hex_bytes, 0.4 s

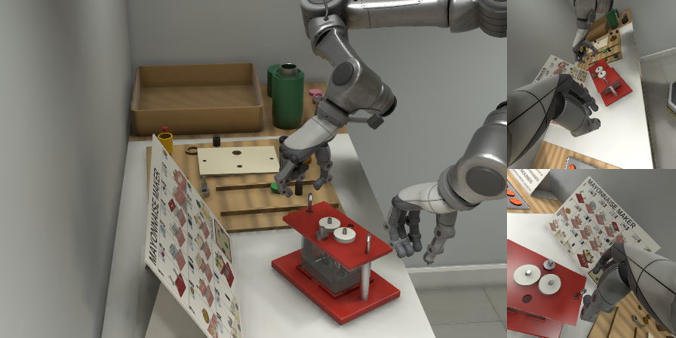R 97 754 1259, -2 100 -2, -89 -3 -45, 31, tips 14 18 122, 16 83 123, 7 47 80, -11 43 71. L 260 677 955, 0 100 0, 60 0 -80, 14, tips 16 -35 134, 25 -66 135, 6 -66 135, -11 -66 131. Base. Camera 925, 0 49 87, 100 0 0

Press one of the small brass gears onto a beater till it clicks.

4536E8A8C81A803A1BB528008008008008008008008008008008008007FE7FB801800800800DCE800800800800800800800800800800800800800800800
